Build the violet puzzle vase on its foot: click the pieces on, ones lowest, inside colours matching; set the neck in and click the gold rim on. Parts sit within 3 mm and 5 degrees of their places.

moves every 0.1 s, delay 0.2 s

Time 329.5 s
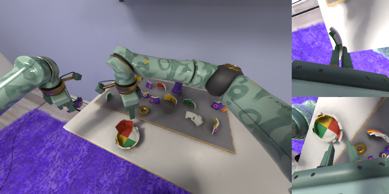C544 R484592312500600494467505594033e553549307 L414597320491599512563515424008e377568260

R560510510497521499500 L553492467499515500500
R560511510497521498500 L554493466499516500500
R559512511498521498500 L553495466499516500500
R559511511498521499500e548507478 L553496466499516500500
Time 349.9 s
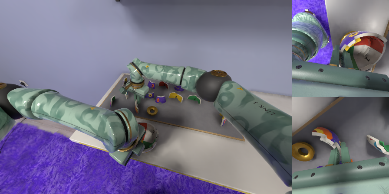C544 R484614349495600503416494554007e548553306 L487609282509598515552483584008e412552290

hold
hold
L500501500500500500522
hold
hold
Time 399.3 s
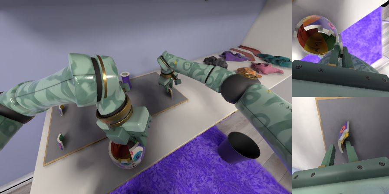C544 R535611373524595520428531438030e568556306 L493582277532595493592468477011e410559288

L500509499e500509498
L500505500e501505500
Le500499501
hold
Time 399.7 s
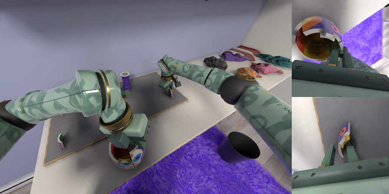C544 R535614374524595520428531438030e568557306 L493588278532595493592468477011e409565287

hold
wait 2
R500501500
R499501501
hold
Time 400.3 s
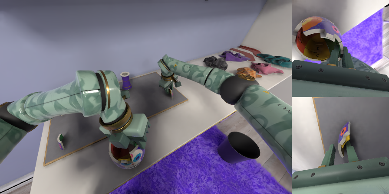C544 R535614374524595520428531438030e568557306 L493588278532595493592468477011e409565287

hold
hold
R501500499500500500470 L500506499
L500508499
L500508499
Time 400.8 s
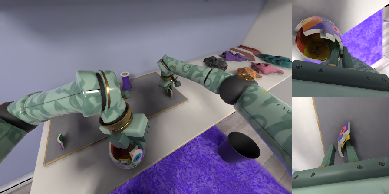C544 R535614374524595520428531438030e567557306 L493588278532595493592468477011e409565287

L500507499
L500504499
L500502499
hold
L500501499
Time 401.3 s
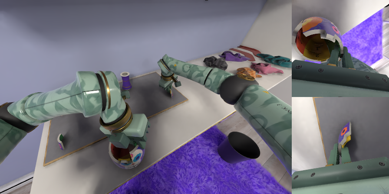C544 R535614374524595520428531438007e568557306 L493588278532595493592468478011e409565286

hold
hold
L500502499500500500523
hold
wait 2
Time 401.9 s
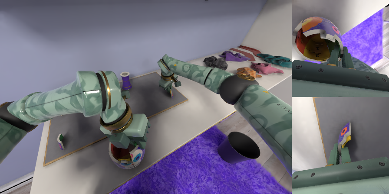C544 R535614374524595520428531438007e568557306 L493588278531595493592468478011e409565287

R500497500 L498496500
R500489500 L496489500
R496480494498498502500 L494482501
R490471483493493507500 L492476501
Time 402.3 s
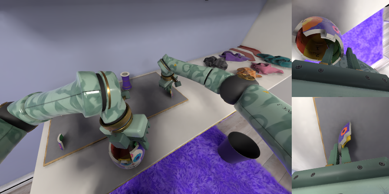C544 R535613374524595520428531438007e568556306 L492587278531595493592468478034e409564286

R484468472489482510500 L489476505
R480469463487468509500 L487480512500499500500
R478472459487458507500 L485487523500494500500
R478475459489454505500 L482495533500489500500
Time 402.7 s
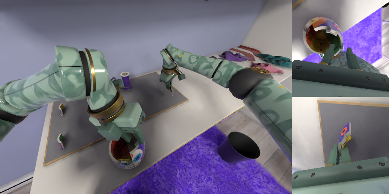C544 R531602367513598515435520426007e573550306 L489578279532595493592468478034e405556287

R479478458491453502500 L481502539500485500496e485501492
R479480459494452500500 L481506541500481500500e488504493
R480481459497452500500 L482508541500479500500e490503494
R480482459498452500500 L482509541501479501500e493502495
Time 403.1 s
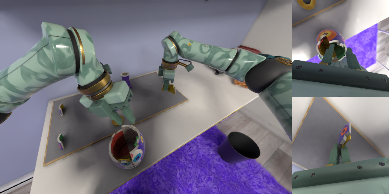C544 R522590350500600503495503400007e580543304 L481574292533595498594467492033e399554284

R480483458499452500500 L482511541501479501500
R479484458499452500500 L483513541500479500500
R479486458499452500500 L483514541500479500500
R479487458499451500500 L482514541501479501500
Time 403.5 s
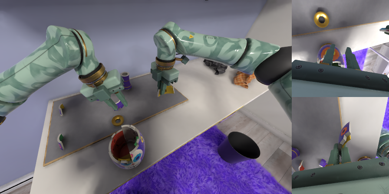C544 R513582332500600502563501422007e580535303 L473578311531595507592468521030e395556281

R479488457499452500500 L482514540501479501500
R478489457499452500500 L483514540501479500500
R478491456499451500500 L483515540501479500500
R478492456499451502500 L483516540501479500500
